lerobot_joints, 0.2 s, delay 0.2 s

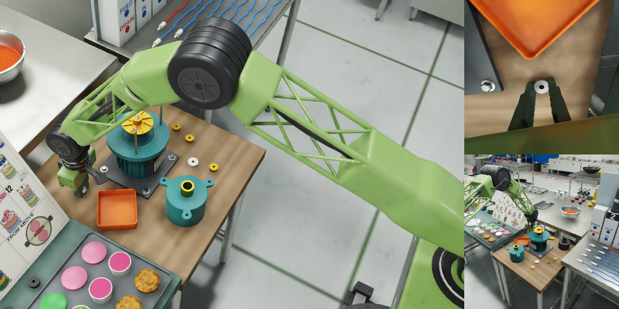R joints -9 64 79 0 37 0, 998 156 1, -1 0 -100, -16 99 0, 23. Torso joints 681. Base. Camera 417 723 1190, 19 -59 -78, -88 -45 12
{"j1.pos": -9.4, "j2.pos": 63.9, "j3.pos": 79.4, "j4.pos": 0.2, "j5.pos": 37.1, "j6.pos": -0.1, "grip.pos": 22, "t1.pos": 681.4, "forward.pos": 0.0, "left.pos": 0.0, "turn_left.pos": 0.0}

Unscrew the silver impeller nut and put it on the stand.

{"j1.pos": -9.4, "j2.pos": 64.0, "j3.pos": 79.4, "j4.pos": 0.2, "j5.pos": 37.0, "j6.pos": -0.1, "grip.pos": 36, "t1.pos": 681.2, "forward.pos": 0.0, "left.pos": -0.1, "turn_left.pos": 0.0}
